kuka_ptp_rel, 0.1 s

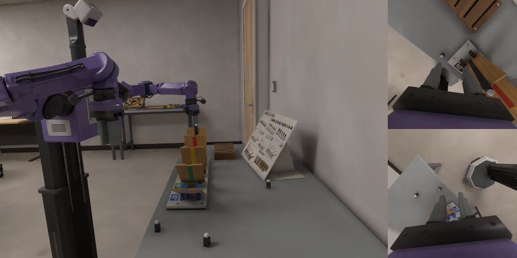R joints 155 87 41 128 59 126 106, 371 -340 300, 0 0 -100, -94 33 0, 30. L joints 142 89 37 114 57 107 32, 422 423 202, 0 -1 -100, 66 -75 1, 50. Torso joints 818. Base. Camera 806 -1020 472, -25 95 -19, 97 24 -5

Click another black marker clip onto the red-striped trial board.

L: PTP_REL {A1 -1.18, A2 3.24, A3 -1.80, A4 0.92, A5 -2.46, A6 -2.18, A7 6.40}
